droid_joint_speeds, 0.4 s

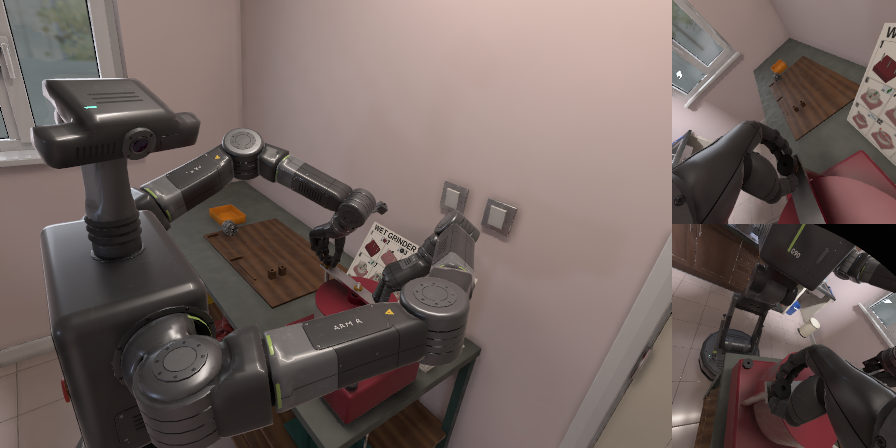R joints 95 19 -93 53 130 -106 -110, 493 -117 287, 0 1 -100, -86 51 1, 26, tips 18 26 124, 24 66 126, 6 67 124, -10 43 56, -22 42 51. L joints 113 13 -116 82 98 -106 151, 492 137 288, 0 0 -100, 1 -100 0, 27, tips 15 -25 124, 24 -67 126, 6 -67 125, -10 -43 56, -22 -42 51. Torso joints 382. Base. Camera -61 -550 812, 58 70 -43, 79 -60 8

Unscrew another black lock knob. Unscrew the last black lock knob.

[0.00, 0.00, 0.01, 0.00, 0.00, 0.00, 0.00, 0.60, -0.003, -0.018, -0.001, 0.001, 0.018, -0.002, 0.000, 0.015, 0.002, 0.001, -0.001, 0.005, 0.000, 0.000, 0.000, 0.00, -0.01, 0.00, 0.00, 0.00, 0.00, 0.00, 0.61, -0.001, 0.016, 0.001, 0.000, -0.017, 0.000, 0.000, -0.015, 0.000, 0.000, 0.003, 0.004, -0.001, 0.002, 0.003, 0.000, 0.000, 0.000, 0.000]
